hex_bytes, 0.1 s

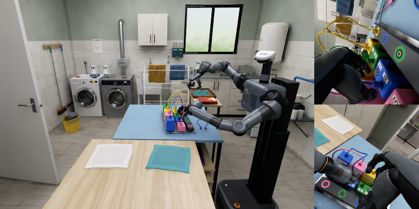R 316 406 1516, 5 99 -15, -100 4 -7, 31, tips 17 14 109, 27 79 111, 6 44 75, -13 40 66. L 205 630 1457, -61 78 17, -2 20 -98, 37, tips 17 -20 124, 26 -73 125, 6 -73 124, -15 -73 121. Base. Camera 736, 0 34 94, 100 0 0

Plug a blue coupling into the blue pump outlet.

800800800800800800AB18008008008008008008008008008008008008247F77C18008008009F4800800800800800800800800800800800800800800800
